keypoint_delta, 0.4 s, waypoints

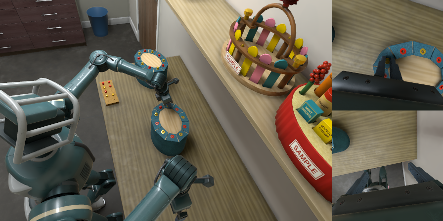R 66 668 182, 0 100 0, 33 0 -94, 110. L 81 898 746, 31 94 11, 33 0 -94, 13. Base. Camera 1080, 6 79 61, 100 -7 0

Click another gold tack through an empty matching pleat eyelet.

R500500500 L500501500496500513505500487 B500500500
